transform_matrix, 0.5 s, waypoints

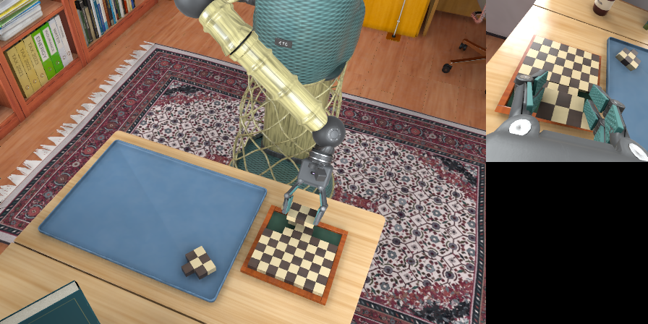R 736 245 98, 65 -3 -76, -3 -100 1, 76. Camera 1443 337 1057, -63 -24 -74, -37 93 2
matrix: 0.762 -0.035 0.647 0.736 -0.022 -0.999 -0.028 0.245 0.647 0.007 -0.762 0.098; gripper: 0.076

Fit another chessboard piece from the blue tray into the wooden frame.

matrix: 0.760 -0.031 0.650 0.741 -0.022 -1.000 -0.022 0.323 0.650 0.003 -0.760 0.094; gripper: 0.066
